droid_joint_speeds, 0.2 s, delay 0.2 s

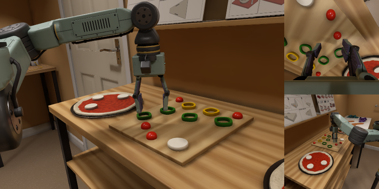R joints -88 104 77 117 73 95 89, 596 189 74, 0 1 -100, -86 52 0, 62. Torso joints 618. Base. Camera 344 -388 300, 35 89 -29, 92 -38 -8

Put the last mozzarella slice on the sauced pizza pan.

[0.38, 0.17, 0.04, 0.24, -0.12, -0.21, -0.60, 0.48, 0.001, 0.000, 0.000, 0.00]
